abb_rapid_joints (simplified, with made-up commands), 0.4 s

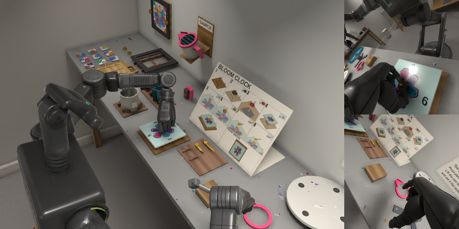R joints 111 76 -88 124 86 -67 26, 436 -267 133, 0 0 -100, 91 42 0, 61, tips 15 -5 125, 15 99 125, 6 43 74, -10 41 65, -21 39 59. L joints 98 46 -95 71 129 -93 -100, 499 261 36, 0 0 -100, 56 83 0, 9, tips 18 -30 106, 18 -63 108, 7 -45 63, -11 -42 56, -22 -42 51. Torso joints 217. Base. Camera -8 -670 979, 40 67 -63, 86 -51 0
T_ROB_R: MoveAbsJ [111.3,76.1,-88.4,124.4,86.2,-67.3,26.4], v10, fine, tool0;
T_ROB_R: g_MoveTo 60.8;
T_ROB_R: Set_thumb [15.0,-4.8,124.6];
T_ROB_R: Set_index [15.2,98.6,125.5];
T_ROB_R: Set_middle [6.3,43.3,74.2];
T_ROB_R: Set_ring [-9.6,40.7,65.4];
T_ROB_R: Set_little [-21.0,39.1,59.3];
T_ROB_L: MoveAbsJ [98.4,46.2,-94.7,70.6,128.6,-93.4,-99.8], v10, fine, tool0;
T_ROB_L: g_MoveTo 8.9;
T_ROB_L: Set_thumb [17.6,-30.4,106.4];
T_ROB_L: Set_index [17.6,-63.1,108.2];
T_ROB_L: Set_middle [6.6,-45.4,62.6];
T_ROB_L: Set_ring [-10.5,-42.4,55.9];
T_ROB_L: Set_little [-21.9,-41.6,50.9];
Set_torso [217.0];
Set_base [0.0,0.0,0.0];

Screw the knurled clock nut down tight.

T_ROB_R: MoveAbsJ [111.2,76.0,-88.5,124.3,86.1,-67.2,26.4], v10, fine, tool0;
T_ROB_R: g_MoveTo 61.1;
T_ROB_R: Set_thumb [14.7,-5.6,124.2];
T_ROB_R: Set_index [15.2,98.2,124.9];
T_ROB_R: Set_middle [6.3,43.3,74.3];
T_ROB_R: Set_ring [-9.7,40.7,64.8];
T_ROB_R: Set_little [-20.7,39.1,59.3];
T_ROB_L: MoveAbsJ [98.4,47.7,-95.2,72.3,129.0,-90.6,-96.4], v20, fine, tool0;
T_ROB_L: g_MoveTo 13.4;
T_ROB_L: Set_thumb [17.3,-26.7,107.1];
T_ROB_L: Set_index [16.6,-65.9,108.5];
T_ROB_L: Set_middle [6.6,-45.0,62.8];
T_ROB_L: Set_ring [-10.8,-42.6,55.6];
T_ROB_L: Set_little [-21.3,-41.2,51.2];
Set_base [0.0,0.1,0.0];
